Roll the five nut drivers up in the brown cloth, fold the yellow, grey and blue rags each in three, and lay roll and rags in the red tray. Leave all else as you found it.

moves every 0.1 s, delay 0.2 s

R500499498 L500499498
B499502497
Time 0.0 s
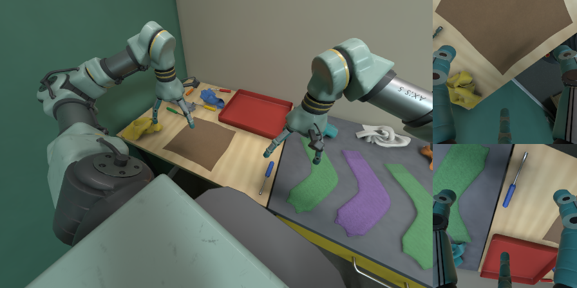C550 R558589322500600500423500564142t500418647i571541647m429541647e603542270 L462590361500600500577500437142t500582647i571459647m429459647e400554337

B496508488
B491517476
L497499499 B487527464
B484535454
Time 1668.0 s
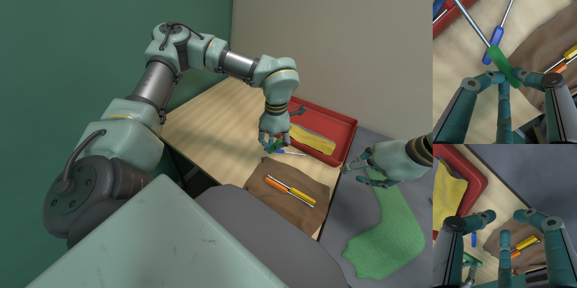C550 R599592301499596527450523417030t500476647i520511647m480512647e628538221 L546598330519598494570483431007t500520646i505495646m494495646e469529356

R503498505501500499500 L504500479499478500500
R504499505 L505500479499477499500
R504499505501500498500 L505501478499477499500
R504499506 L505500478499477499500
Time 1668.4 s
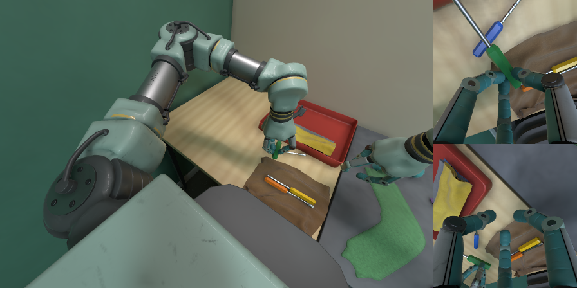C550 R600591303500596528450524417030t500476647i520511647m480512647e628538222 L548597324518598499587483453007t500520646i505495646m494495646e474529355

R504498506 L505501478499477499500
R504498506500500499500 L505500478499477499500
R504498506501500499500 L505501478499478499500
R503498506 L505500478499478499500
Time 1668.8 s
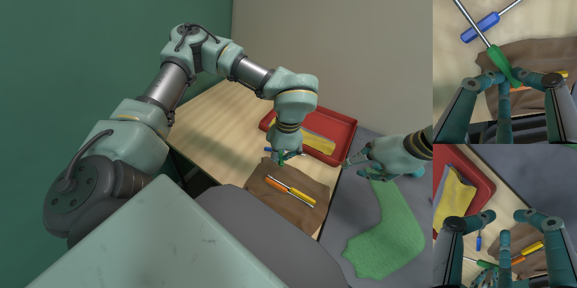C550 R602591305502596529450526417030t500476647i520511647m480512647e628538223 L550598317519598503596482480007t500520646i505495646m494495646e481529354

R503498506501500499500 L505501478500478499500
R503498506 L505501478500477499500
R504499505501501498500 L505501479499477499500
R504498505 L505501479499477499500
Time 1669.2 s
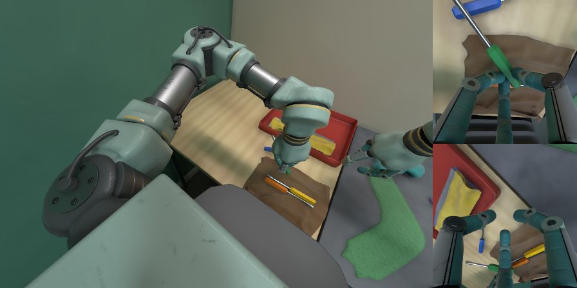C550 R603591308502596529451527417030t500476647i520511647m480512647e627538225 L552599309519598507598481508007t500520646i505495646m494495646e489530351

R504498506 L505500479499477499500
R504498506501500499500 L505501478499478499500
R503498505 L505501478499479499500
R502499504 L505503478499481499500
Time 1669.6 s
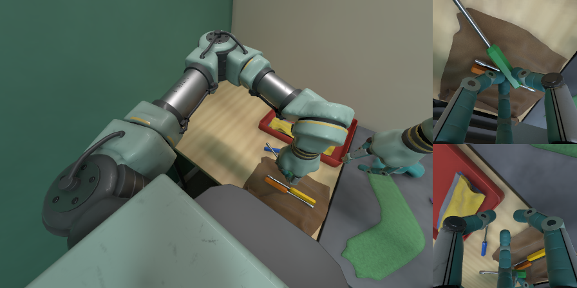C550 R609595317504595530451528417030t500476647i520511647m480512647e632542233 L558604309517598512591480536007t500520646i505495646m494495646e502536353

R501498503500500499500 L506504478499484498500
L506505479499487498500
L506506480499489498500
L505506481499490498500
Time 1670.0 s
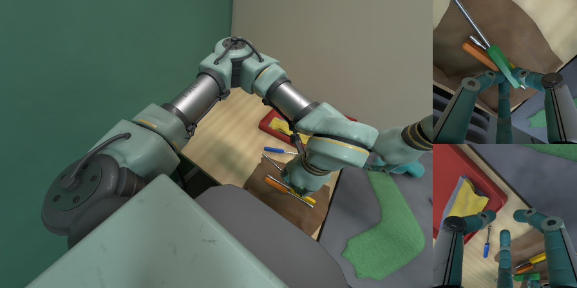C550 R611595319504595531451529418030t500476647i520511647m480512647e631542234 L560605301515598514579480557007t500520646i505495646m494495646e511538349

L505506480499491498500
L505506480499492497500
L505507482499492498500
L504507485499493498500
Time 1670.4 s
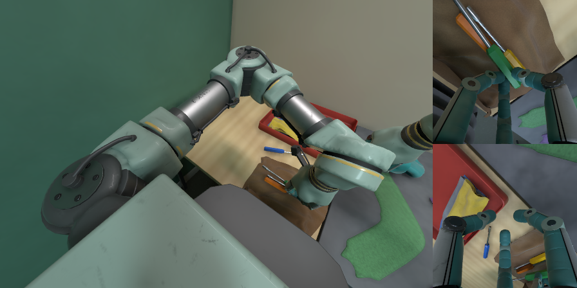C550 R611595319505595530451529418030t500476647i520511647m480512647e631541235 L563607294515598515570478568007t500520646i505495646m494495646e518541344

L503507489499495499500
L501507493499496499500
L500508496
L500508499500499499500
